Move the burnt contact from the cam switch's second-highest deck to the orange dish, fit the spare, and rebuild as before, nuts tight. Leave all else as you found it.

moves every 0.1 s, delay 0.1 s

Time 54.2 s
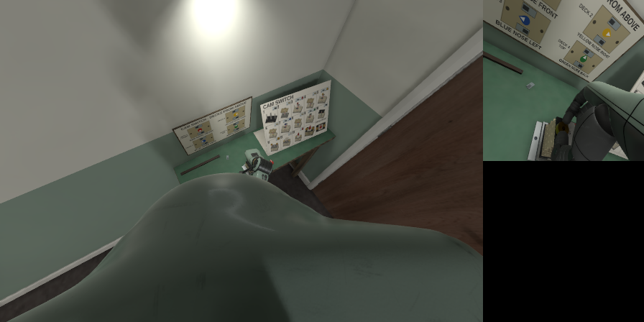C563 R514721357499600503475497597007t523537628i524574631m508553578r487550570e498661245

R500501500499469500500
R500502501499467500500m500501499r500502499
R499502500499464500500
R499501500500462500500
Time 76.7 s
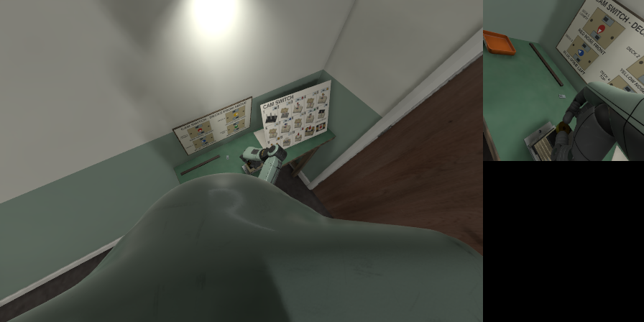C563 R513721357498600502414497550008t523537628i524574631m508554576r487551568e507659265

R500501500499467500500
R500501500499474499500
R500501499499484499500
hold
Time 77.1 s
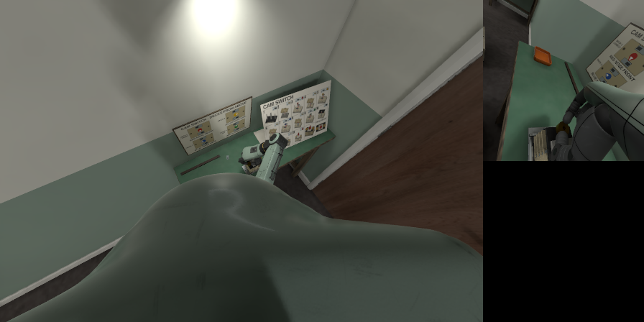C563 R513721357497600501400497507008t523537628i524574631m508554576r487551568e513654280

hold
Rt499504499
R501502500500502500500t500502500i501497499
R501502500500509500500t500499500i500501500
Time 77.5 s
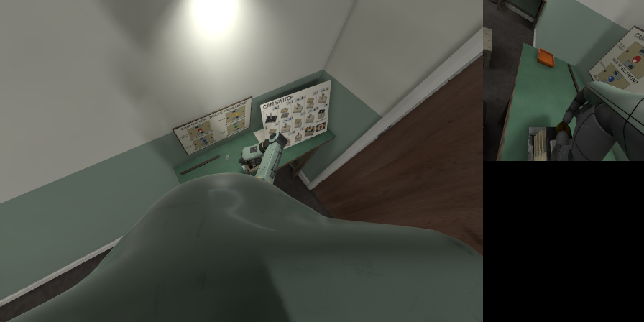C563 R513721357497600500400497505008t522537628i524574631m508554576r487551568e513653282

R502501500500518499500
R502501499499528499500t500499500
R501501499500535500500t501499500i500501500
R501501499500538500500t501497500i500502500
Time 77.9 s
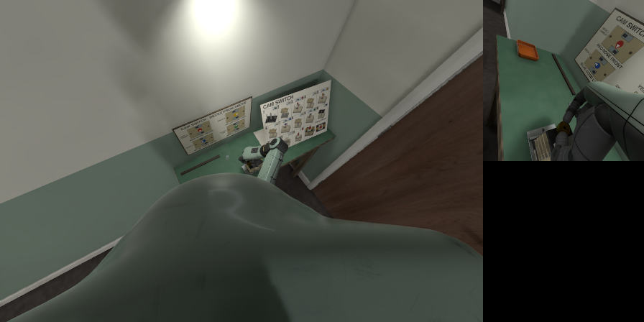C563 R513721357497600500407497537010t522536628i524576631m508554576r487551568e511656274

R501501499500539499500t500496500i499503499
R501501500501539499500t500497500
R501500500501538500500t499500500m500500501r500499501
R500499499501534500500i500501500m500499506r500498506
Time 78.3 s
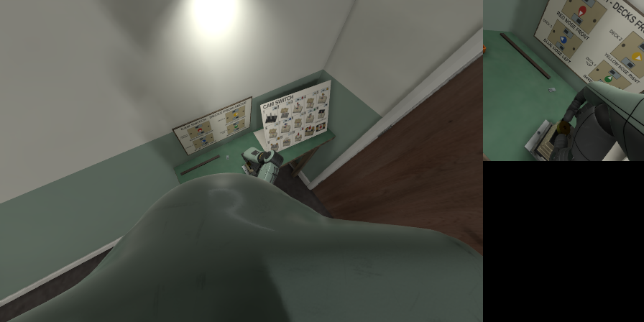C563 R514722357498600501443498582015t523532628i523579630m508554576r487551568e503661257

R500500499501531499500m500498509r500497508
R500500499501529499500m500499509r500498508
R500499500501526499500m500500507r500499506
R500499500501524499500
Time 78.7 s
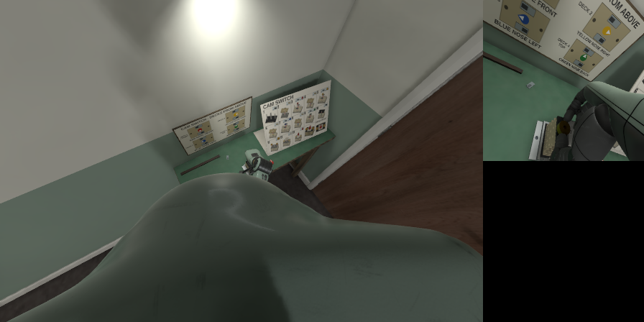C563 R514722357499600502486498599014t522533628i523580630m508552586r487548577e498661245

R500500500501524499500
R500500499500523500500m500500501
R500499500500522500500
R499500500500522499500
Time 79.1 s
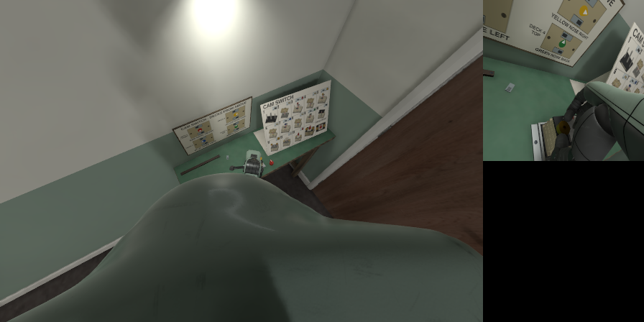C563 R514722356500600502522498598014t522533628i523580630m508552589r487548579e497661240

R499500500500523499500r500500501
R499500499500523500500
R500500500501518500500
hold
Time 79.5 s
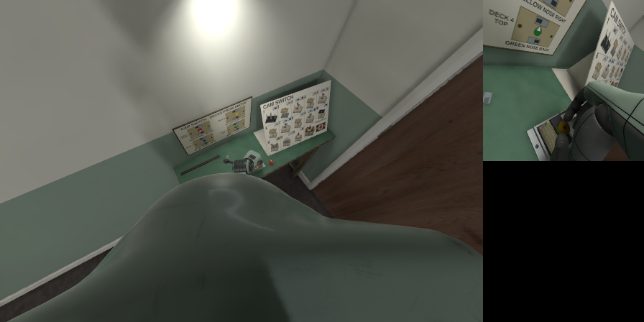C563 R514721356501600503554497584014t522533628i523580630m508552589r487548580e498661240

R500500500500502500500
hold
hold
R500500500499499500500t500503500i500497500
Rt500505500i500495500
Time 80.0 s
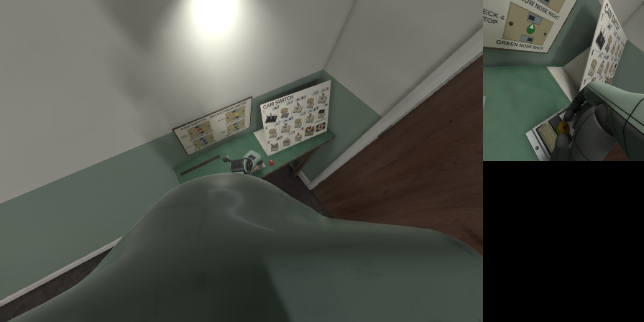C563 R514722356501600503557497582014t522533628i523580630m508552589r487548580e498661241

R500500500500499500500
R500500500500498500500t500498500i500495500
R500500500500491500500t500499499i500499499r500500499
R500500501500484500500t501502499i501496498m500500498r500501497
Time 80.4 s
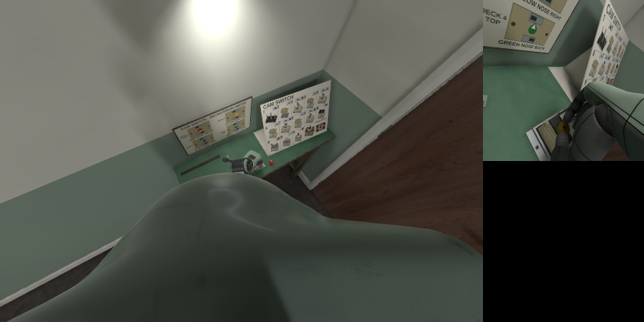C563 R514721356501600502555497583010t522535629i523576631m508552589r487548580e498661241

R500500500500480500500t501506498i501495497m500500496r500500496
R500500500500478500500r500500496
R500500500501478500500t500506498i501494498m500500496r500500497
R500500501501478500500m500500496r500500497
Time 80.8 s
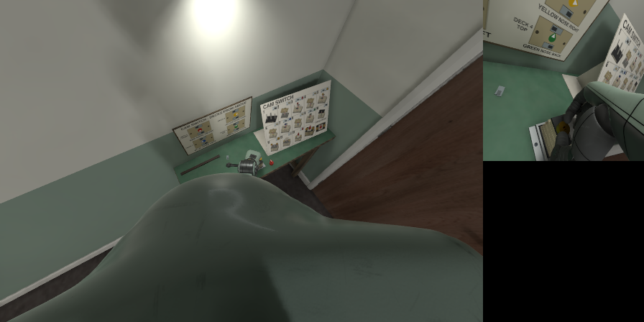C563 R514722356501600502529498596008t523537628i524575630m508552586r487548576e497661240

R500500501500477500500m500500496r500500497
R500500500500477500500i501494498m500500496r500501497
R500501500500476500500t500505498i501493497m500500496r500501497
R500501500500474500500m500500496r500501497
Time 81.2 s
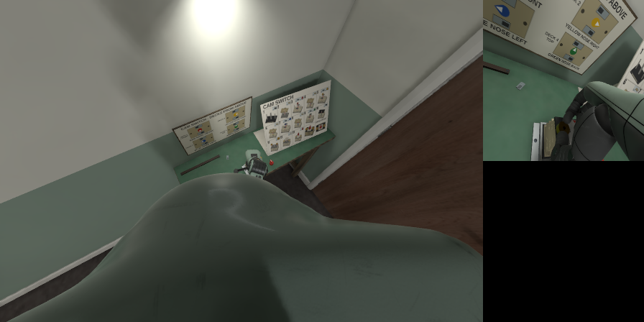C563 R514721357500600503494497600007t523537628i524575630m508552581r487549572e497661242

R500501501499473500500
R500501501499471500500m500501498r500501498
R500501500500468500500
R500501500500465500500
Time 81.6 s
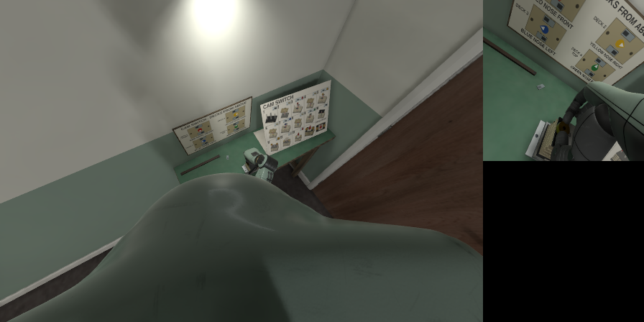C563 R514721357499600503454497589007t523537628i524574630m508552577r487550569e501661251

R500501500499463500500m500501499r500501499
R499501500499462500500
R500501500499462500500
R500501500499464500500
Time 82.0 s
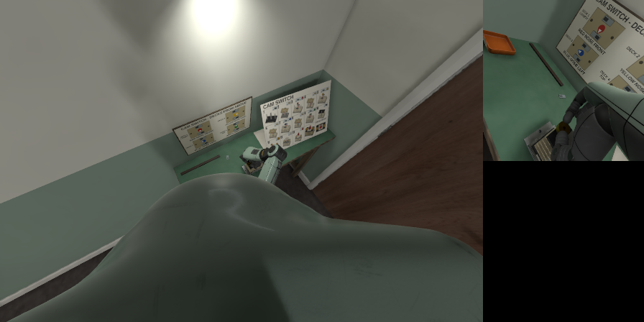C563 R513721357498600502414497550008t523537628i524574630m508554575r487551568e508658267

R500501500499470499500
R500501500499479499500
R500501499499490500500
hold
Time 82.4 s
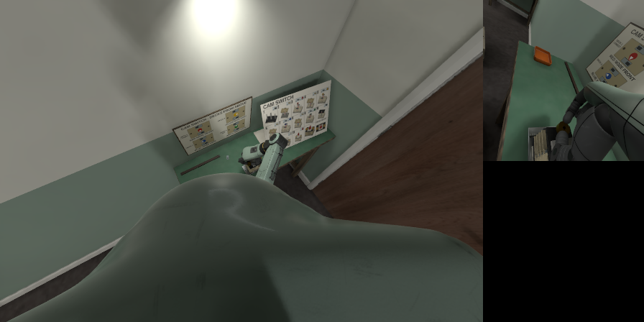C563 R513721357497600501400497507008t523537627i524574630m508554575r487551568e513654281

hold
Rt500503499i501496498
R501501500500502499500t500501500i500499500
R501501500500509499500t500499500i500501500
R501501499500518500500
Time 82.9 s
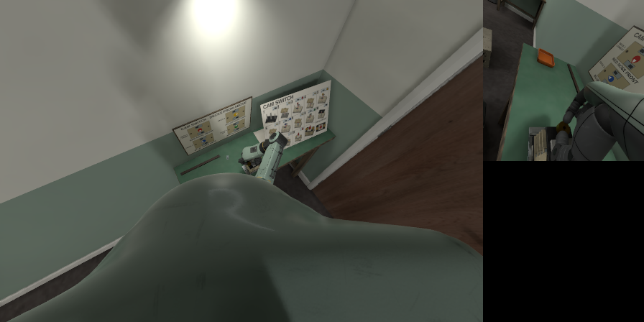C563 R513721357497600500400497506008t523537628i524575630m508554575r487551568e513653282

R501501499500528500500t500498500i500501500
R501501500500535500500i500501500
R501501500501538499500t500497500i499502500
R501500500501539499500
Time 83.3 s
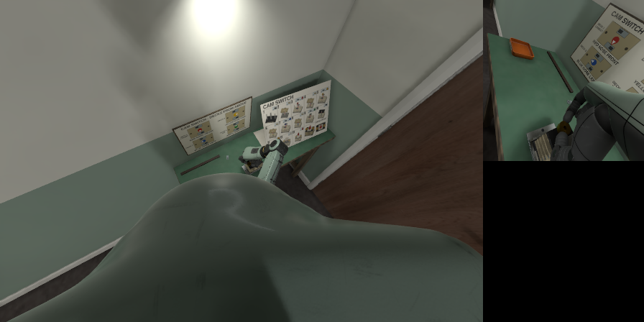C563 R513721357497600500410497543011t523535628i524577631m508554575r487551568e509658270

R501499499501539500500t500499500
R501500499501538500500i500501500m500499505r500499504
R500500499501534500500t500500501m500499507r500499506
R500499500501531499500m500500507r500499506
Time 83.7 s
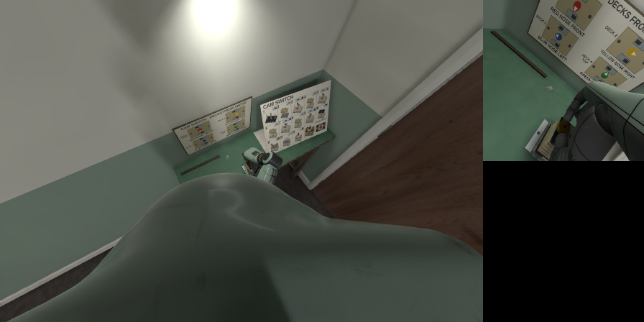C563 R514722357498600501449498586014t523533628i523579631m508554576r487551568e502661253

R500499500501528499500m500500507r500499506
R500499500501526499500m500500507r500499506
R500499500501524499500m500499505r500499505
R499499500501523500500m500500503
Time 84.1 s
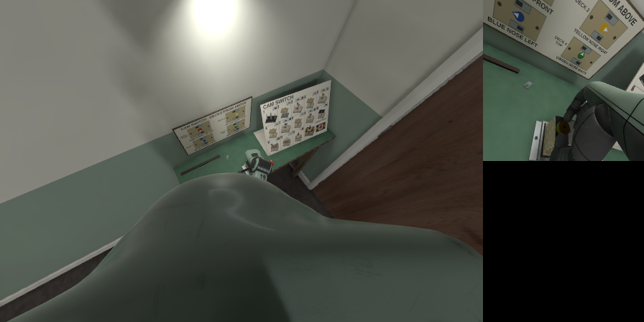C563 R514722356499600502490498600014t523533628i523579631m508553586r487549577e498661243

R499500499501523500500
R500500499501523499500
R500499500500522499500
R499500500500523500500
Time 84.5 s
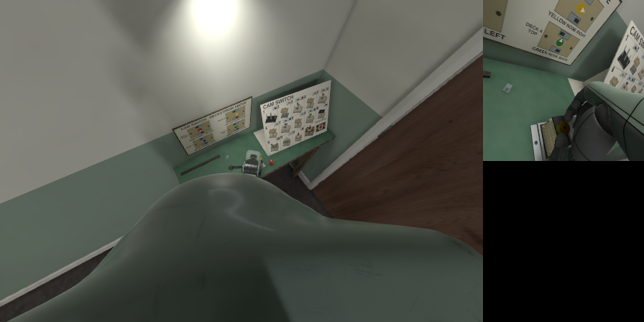C563 R514722356501600503526497596014t523533628i523579631m508553589r487549580e497661239

R499500500500524500500
R500500500500518500500
R500500501500508500500
hold
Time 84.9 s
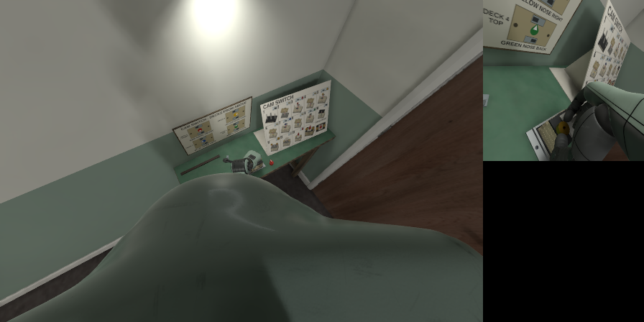C563 R514721356501600503556497583014t523533628i523579631m508553589r487549580e498661241

hold
hold
Rt499503500i500496500
R500500499500499500500t500505500i501495500
Ri501495500
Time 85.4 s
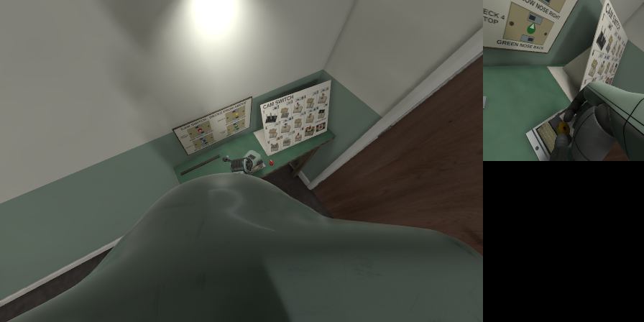C563 R514722356501600502557497582013t522534629i523578631m508553589r487549580e498661241

R500500500500498500500t500498500i500498500
R500500501500491500500t500500499i500498498r500500499
R500500501500484500500t500503498i501495497m500500496r500500497
R500500500500480500500t500507498i501494497r500500496
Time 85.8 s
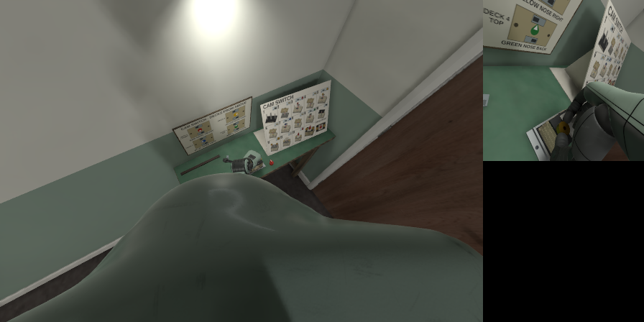C563 R514721356501600502551497586011t523534629i524575631m508553589r487549579e498661241

R500500500500478500500t500506498m500500496
R500499500500478500500t500506498i501494498m500500496r500500497
R500499500501477500500m500500496r500500497
R500500501501477500500m500500496r500500497
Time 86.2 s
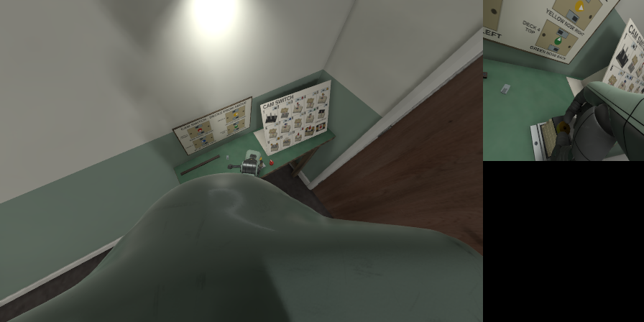C563 R514722356501600502521498598008t522536628i524575630m508553584r487549575e497661240

R501500501500477500500m500500496r500501497
R501500500500476500500m500500496r500501497
R500500500500474500500
R500500501499473500500t501505498m500501497r500501497
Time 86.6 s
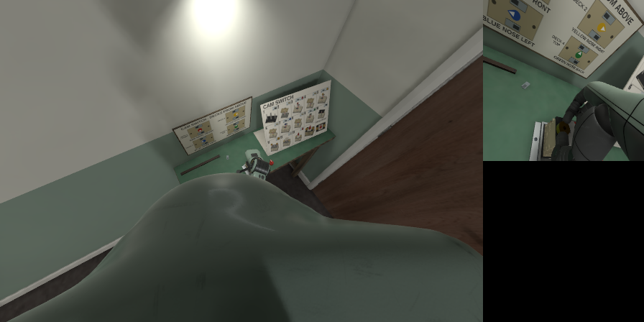C563 R514721357500600503485497599008t522537628i524575630m508553579r487550571e498661244

R500500500499471500500
R500500500500468500500
R500501501499465500500r500501499
R500501500499463500500
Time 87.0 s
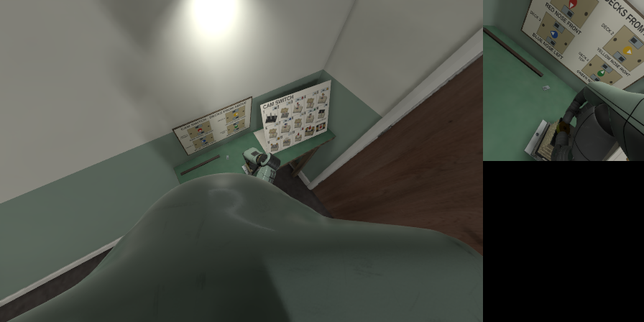C563 R514721357499600503443497582009t522537628i524575630m508554576r487551568e502661254

R500500500499462500500
R500501500499462500500
R499501500499464500500
R500500500498469500500
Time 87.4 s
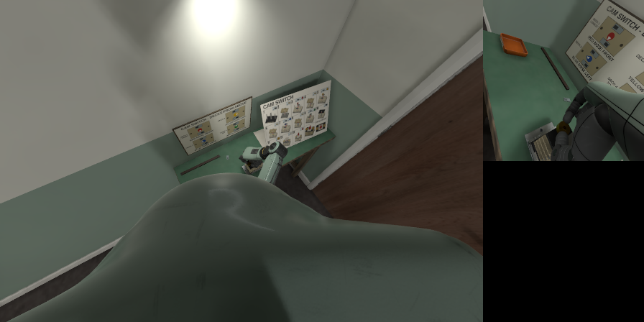C563 R513722357498600503407497537009t523537628i524575630m508554576r487552568e510657271

R500500499498478500500
R500499499499490500500
R500498499
R501497499
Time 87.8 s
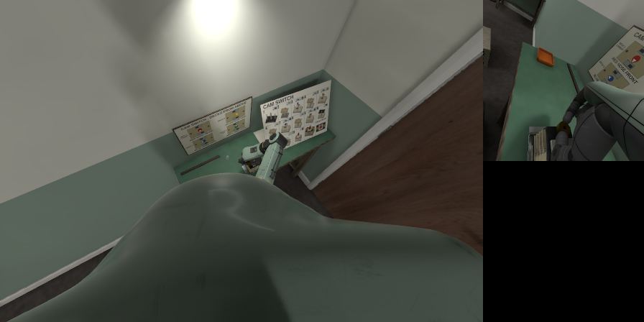C563 R513721357497600501400497505009t523537628i524575630m508554576r487552568e513654281

R501497500
R500498500t500506498i501493497
hold
hold
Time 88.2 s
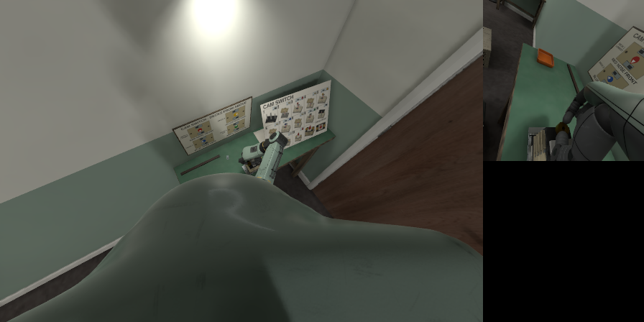C563 R513720357497600501400497505008t523537628i524574630m508554576r487552568e513653282

hold
R500501500t501503499i501496499
R500502500500502500500t501500500i500499500
R501503500500508500500t500499500i500501500
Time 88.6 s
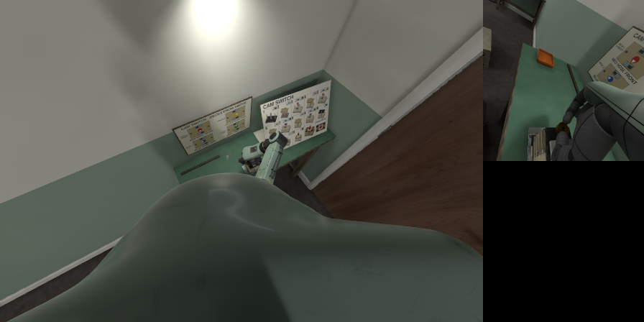C563 R513720357497600500400497505008t522537628i524574630m508554576r487552568e513653282

R501504499500517500500
R501504499500527500500t500498500i500502500
R501502499500535500500t500498500
R501500499500538500500t500497500i499502500
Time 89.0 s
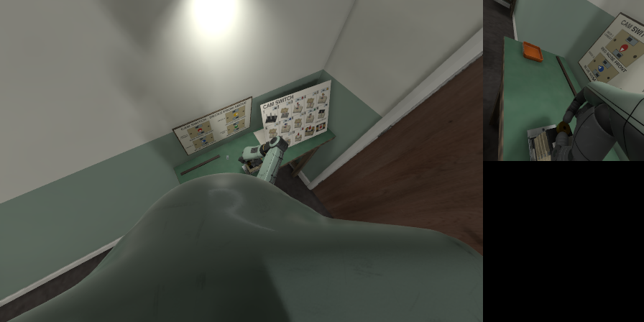C563 R513721357498600501405497530010t522536628i524576630m508554576r487552568e511656274

R501500499501539500500i499502500
R501500499501539500500t500499500
R500500499501537500500t500501500i500501500m500500501r500499501
R500500499501533500500t500501500m500499506r500498506
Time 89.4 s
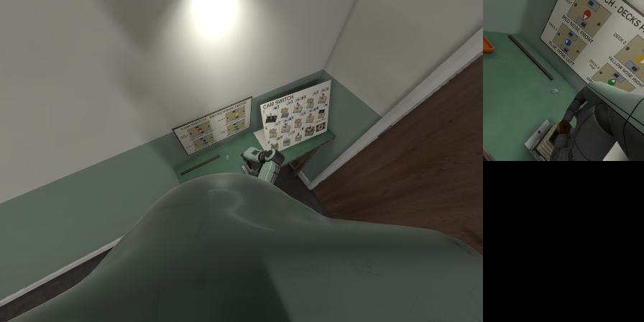C563 R514722357498600501438498578014t522533628i523578630m508554576r487552568e503661257

R500500499501530500500m500499507r500497508
R499500499501529499500m500500507r500498508
R499500499501526499500m500500507r500499506
R500499499501524500500m500499506
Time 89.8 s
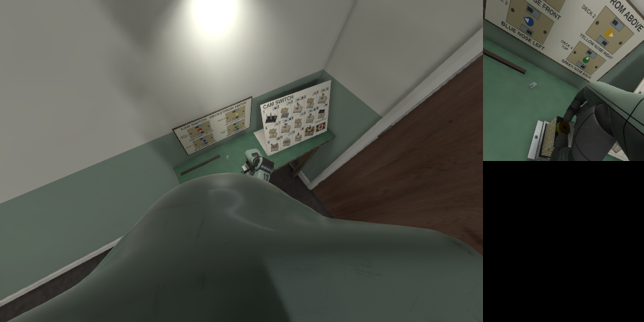C563 R514722357499600502481498598013t522534628i523579630m508553583r487548576e498661245

R500500500501524500500r500500502
R499500500500523499500
R499500499500522499500m500500501
R500500499500522500500
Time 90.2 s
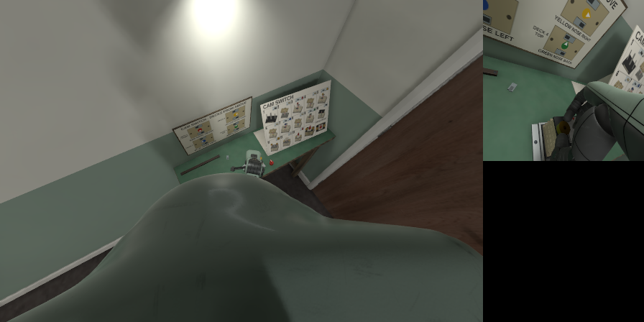C563 R514722357500600502518498598013t522534628i523579630m508552589r487548579e497661240

R499500499500523500500
R499500500500523500500
R500500500500518499500
R500500500500509499500
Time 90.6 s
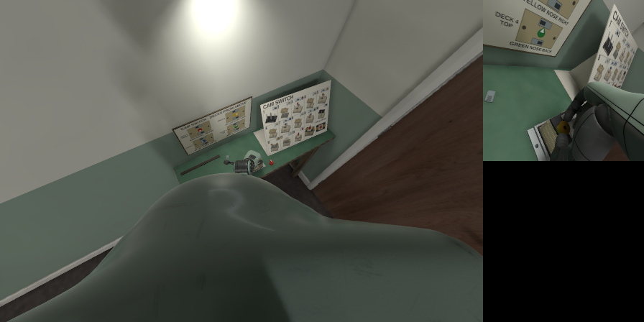C563 R514722356501600502551497586013t522534628i523579630m508552589r487548579e498661240

R500500500500502500500
R500500500
hold
Rt500503500i500497500
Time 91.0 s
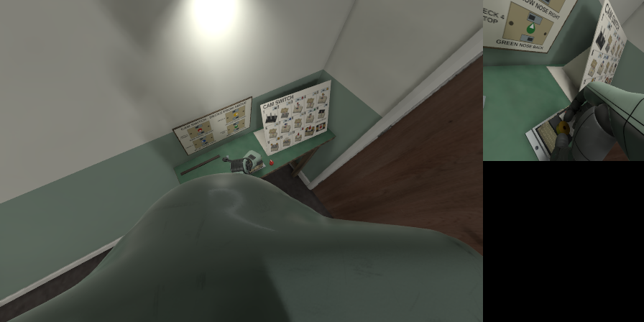C563 R514721356502600503557497582013t522534628i523579630m508552589r487548579e498661241

R499500500500499500500t500505500i500495500
Rt500502500
R500500500500499500500t500499500i500499500
R500500500500495500500t501501499i501497498m500500499r500500499
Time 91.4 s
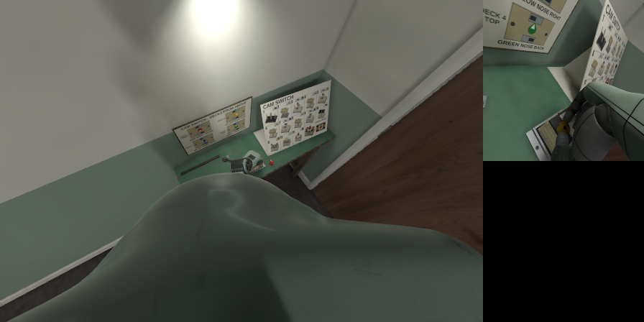C563 R514721356502600503557497582009t522536629i523576631m508552589r487548579e498661241

R500501500500487500500t501505498i501495497m500500496r500500497
R500500501500481500500t501506498i501494497r500500496
R501499500500479500500m500500496
R501500500500478500500t500506498i501494498m500500496r500500497
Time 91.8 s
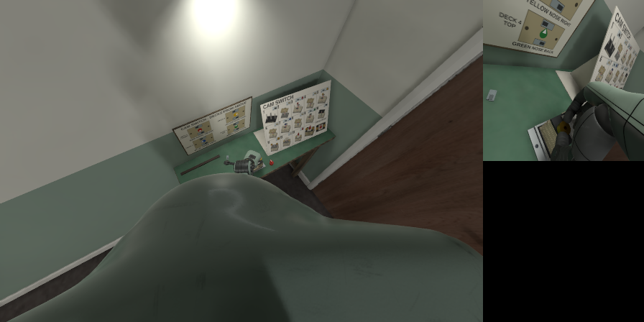C563 R514722356501600502541497591008t523536628i524575630m508552586r487548577e498661240

R500500501500478500500m500500496r500500497
R500500501500477500500m500500496r500500497
R500500501500477500500m500500496r500501497
R500500501500477500500m500500496r500501497
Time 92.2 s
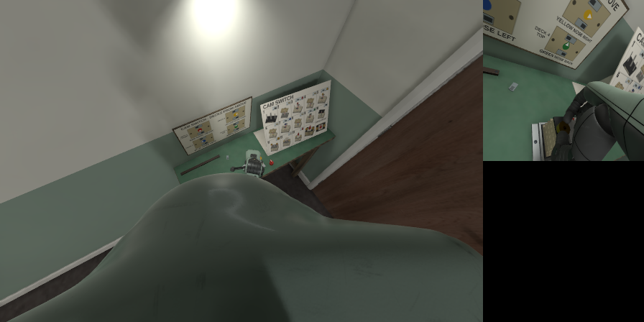C563 R514721357501600502507497600007t523538628i524575630m508552581r487548573e497661241

R500501500500475500500i501494498r500501497
R500501500500474500500m500501498r500501497
R500501500499473500500
R500501501499469500500
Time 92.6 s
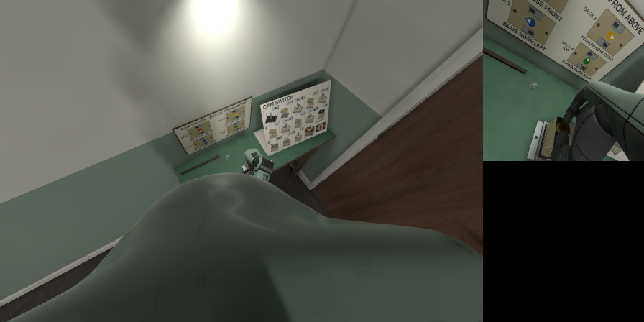C563 R514721357500600503469497595007t523538628i524575630m508553577r487550569e499661247

R500501501499466500500i501493497m500501499r500502499
R500501501499464500500
R500501500499463501500
R500501500499462500500
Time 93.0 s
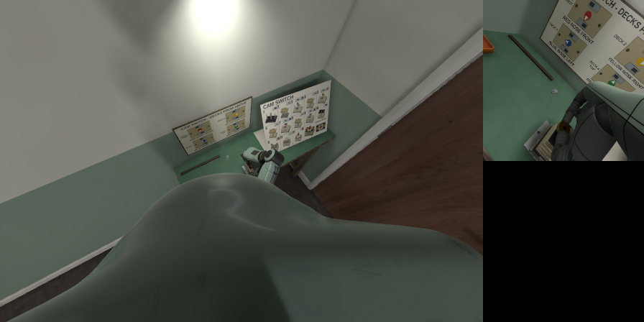C563 R514721357499600502427498568008t523537628i524575630m508554576r487552567e505660261

R499501500499462500500
R499501500499467500500
R500501500499474500500
R500500500499485500500
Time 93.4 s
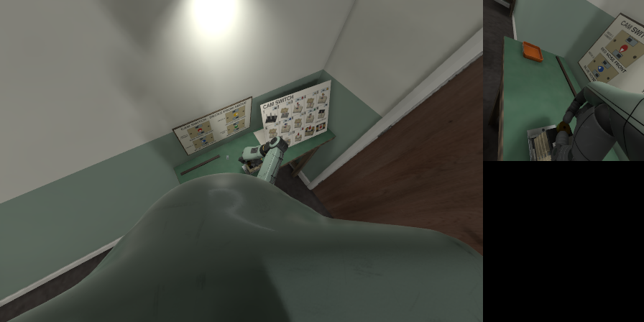C563 R513721357497600501402497519008t523537628i524575630m508554576r487552567e512655277

R500499500499495500500
R500498500
R500497500
hold
